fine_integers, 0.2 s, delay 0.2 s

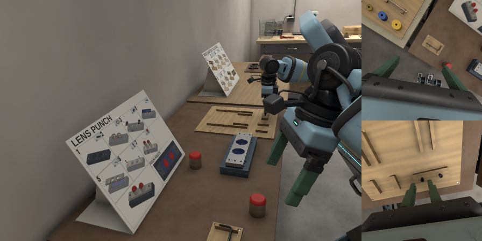R 253 -555 51, -1 0 -100, -34 -94 0, 30. L 449 255 246, 34 -1 -94, -1 -100 1, 110. Base. Camera 606 680 556, 5 -91 -40, -100 -2 -7
25291,-55461,5126,30932,-5429,-97,3030,44915,25521,24613,30843,-83,5463,11000,0,0,0

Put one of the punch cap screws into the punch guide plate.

25480,-55593,4751,30911,-5429,-57,3030,44948,25549,24538,30847,-77,5455,11000,7,-7,0
